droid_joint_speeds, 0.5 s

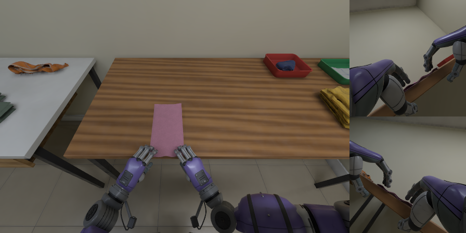R joints 49 44 -96 109 -90 -61 122, 367 -21 -6, 71 42 -56, 49 28 83, 50, tips 14 14 125, 21 79 126, 4 79 126, -13 80 122. L joints -7 10 -4 110 -47 29 50, 366 88 -5, 71 -41 -57, -49 28 -82, 50, tips 15 -15 124, 21 -79 126, 4 -79 125, -13 -80 121. Torso joints 413. Base. Head 0 52. Camera 168 0 507, 62 0 -78, 0 -100 0

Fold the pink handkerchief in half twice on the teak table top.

[0.01, 0.00, 0.00, -0.03, -0.03, -0.01, 0.03, 0.48, 0.000, 0.000, 0.000, 0.000, 0.000, 0.000, 0.000, 0.000, 0.000, 0.000, 0.000, 0.000, 0.03, -0.02, -0.01, -0.03, 0.00, 0.02, -0.03, 0.48, 0.000, 0.000, 0.000, 0.000, 0.000, 0.000, 0.000, 0.000, 0.000, 0.000, 0.000, 0.000, -0.002, 0.000, 0.000, 0.000, 0.00, 0.00]
